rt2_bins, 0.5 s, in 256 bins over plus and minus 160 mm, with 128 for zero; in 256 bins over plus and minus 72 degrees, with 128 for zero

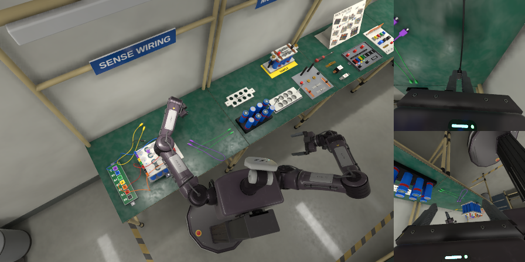R 269 -420 285, 23 63 -74, -94 34 0, 110. L 689 160 133, 20 -37 -91, 93 35 7, 11. Base. Camera -94 343 1560, 40 -15 -91, -22 -97 7

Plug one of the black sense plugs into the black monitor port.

0 128 128 128 128 128 128 0 135 109 217 118 115 135 254 128 128 128
